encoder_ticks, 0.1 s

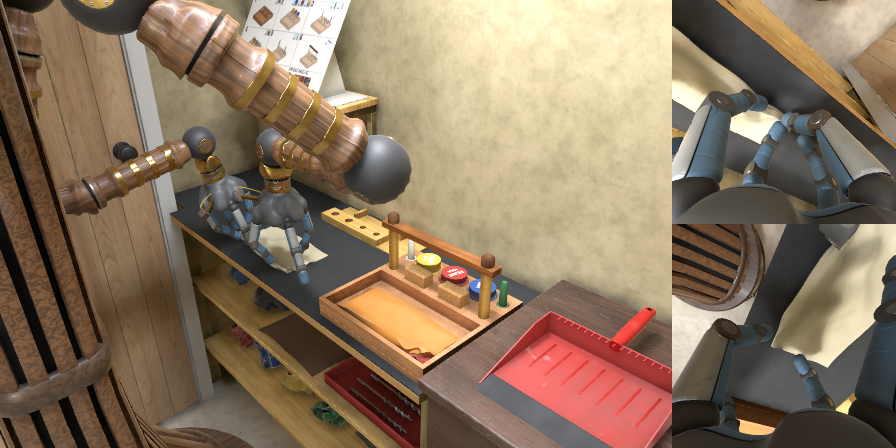R joints 35 51 -115 109 45 -80 101, 449 16 848, 1 6 -100, 96 -26 0, 49, tips 0 -35 179, 146 0 158, 0 34 178, -146 0 158. L joints 0 -21 -2 122 1 -86 -7, 444 221 832, 25 -3 -97, -96 14 -26, 0, tips 0 9 178, 45 0 179, 0 -10 180, -45 0 179. Torso joints 522. Base. Camera -172 -1010 1531, 54 71 -46, 78 -63 -5
2444,2630,742,3283,2557,1133,3192,49,0,-35,179,146,0,158,0,34,178,-146,0,158,2052,1806,2026,3439,2055,1069,1969,0,0,9,178,45,0,179,0,-10,180,-45,0,179,522,0,0,2048

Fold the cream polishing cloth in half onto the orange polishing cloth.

2442,2627,743,3275,2556,1137,3189,51,0,-35,179,146,0,157,0,35,179,-146,0,158,2052,1806,2026,3439,2055,1069,1969,1,0,-4,170,45,0,179,0,13,164,-45,0,179,522,0,0,2048
